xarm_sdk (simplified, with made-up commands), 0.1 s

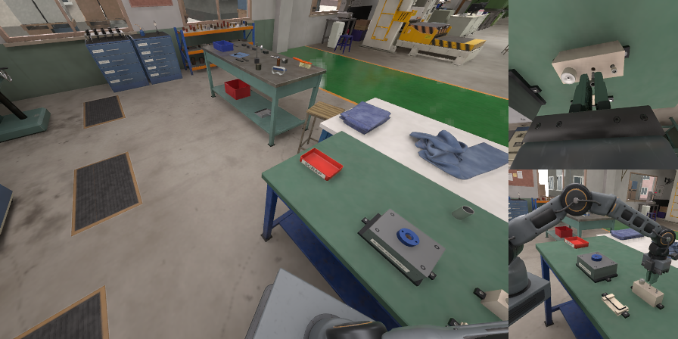R 387 -478 99, 0 0 -100, -46 -89 -1, 9. Base. Camera 10 204 684, 60 32 -73, 47 -88 0
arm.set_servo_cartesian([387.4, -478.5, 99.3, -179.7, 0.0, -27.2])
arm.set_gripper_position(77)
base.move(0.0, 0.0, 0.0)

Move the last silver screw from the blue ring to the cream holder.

arm.set_servo_cartesian([387.4, -478.5, 93.2, -179.7, 0.0, -27.2])
arm.set_gripper_position(3)
